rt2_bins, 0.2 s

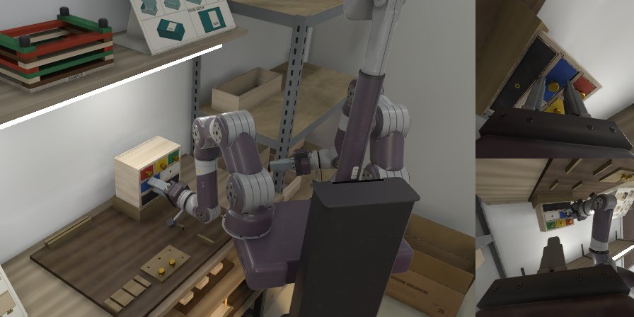R 421 0 211, 26 93 -26, -96 28 1, 0. L 453 400 138, 73 69 -1, -33 36 87, 36. Base. Camera -866 490 1042, 83 -23 -51, -22 -97 8

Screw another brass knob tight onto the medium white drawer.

0 128 128 128 128 128 128 254 127 127 128 68 73 136 156 128 128 128
